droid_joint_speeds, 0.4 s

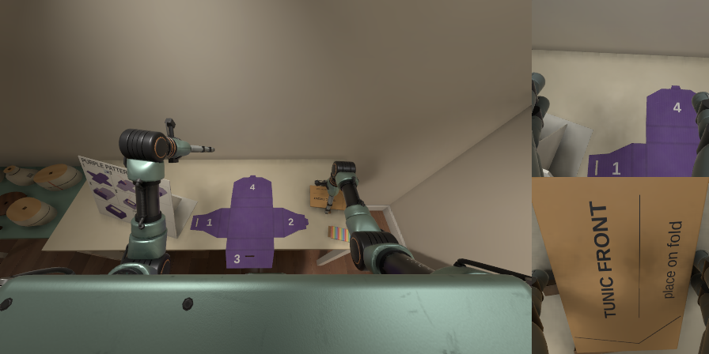R joints 21 7 61 7 -82 4, 520 -300 22, 0 0 -100, 99 -12 0, 126, tips 0 -75 145, 12 71 147, -12 73 146. L joints 11 11 126 10 -97 97, 548 268 342, 64 0 -77, 0 -100 0, 126, tips 0 75 145, 12 -74 147, -12 -74 147. Torso joints 849. Base. Head 0 57. Camera 124 0 817, 54 0 -84, 0 -100 0

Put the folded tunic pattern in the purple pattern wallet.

[0.00, 0.00, 0.00, 0.00, 0.00, 0.00, 0.09, 0.000, 0.013, 0.000, 0.000, -0.020, 0.001, 0.000, -0.018, 0.002, 0.00, 0.00, 0.00, 0.00, 0.00, 0.00, 0.00, 0.000, 0.000, 0.000, 0.000, 0.000, 0.000, 0.000, 0.000, 0.000, 0.000, 0.000, 0.000, 0.000, 0.00, 0.00]
